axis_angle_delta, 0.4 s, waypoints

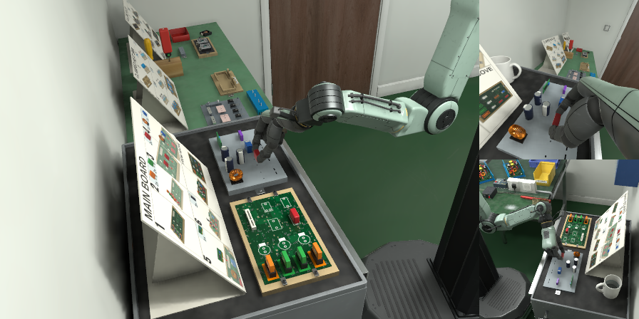R 613 54 48, 46 9 -88, 22 -98 2, 12, tips 20 35 148, 20 79 150, 8 52 81, -14 49 72. Camera 639 934 710, 2 -79 -61, -100 3 -8

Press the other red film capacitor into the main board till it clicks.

position: -3.1 8.2 1.1; rotation: -0.06 0.04 -1.00 0.4; gripper: 0.0; thumb: 0.2 1.8 -0.5; index: 0.3 -1.9 -0.6; middle: 0.0 0.1 -0.4; ring: 0.0 0.1 -0.4
